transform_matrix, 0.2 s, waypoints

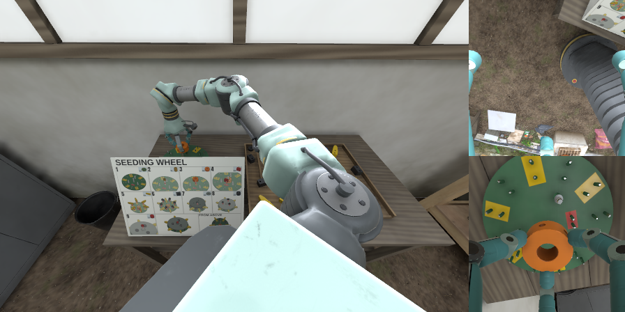R 620 -323 948, -3 -1 -100, 6 100 -1, 49, tips 0 -32 146, 29 17 146, -28 16 146. L 497 190 1208, 0 0 -100, 0 -100 0, 142, tips 0 82 147, 71 -41 147, -71 -41 147. Base. Head -50 46. Camera 80 -62 1442, 44 -53 -72, -77 -64 0
right matrix: -0.998 0.057 -0.029 0.620 0.057 0.998 -0.006 -0.323 0.028 -0.007 -1.000 0.948; gripper: 0.049; thumb: 0.000 -0.032 0.146; index: 0.029 0.017 0.146; middle: -0.028 0.016 0.146
left matrix: 1.000 0.000 -0.001 0.497 0.000 -1.000 0.000 0.190 -0.001 0.000 -1.000 1.208; gripper: 0.142; thumb: 0.000 0.082 0.147; index: 0.071 -0.041 0.147; middle: -0.071 -0.041 0.147
base: 0.000 0.000 0.000
head: -0.873 0.802

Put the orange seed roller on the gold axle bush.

right matrix: -0.999 0.048 -0.021 0.631 0.048 0.999 -0.005 -0.313 0.021 -0.006 -1.000 0.935; gripper: 0.034; thumb: 0.000 -0.023 0.144; index: 0.018 0.010 0.143; middle: -0.017 0.009 0.142
left matrix: 1.000 0.000 -0.002 0.497 0.000 -1.000 0.000 0.190 -0.002 0.000 -1.000 1.208
